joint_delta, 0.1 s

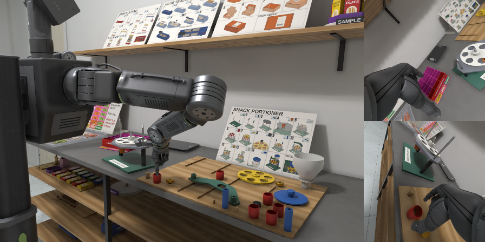R joints 85 76 -122 137 29 -38 51, 362 -204 62, 0 -1 -100, 81 59 0, 37, tips 13 5 105, 13 73 106, 5 36 62, -8 33 56, -18 33 50. L joints 119 76 -103 108 95 -66 10, 503 321 331, 0 0 -100, -92 39 0, 54, tips 13 6 104, 12 -85 105, 5 -36 62, -8 -34 55, -18 -32 50. Torso joints 752. Base. Camera -448 -795 420, 85 50 -16, 51 -86 1

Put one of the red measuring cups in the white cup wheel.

R499497502502498497504499t500500500i500500500m500501500r500500500l500500500 L500500500501500500500501t500500500i500500500m500500499r500500500l500500500 B500500500
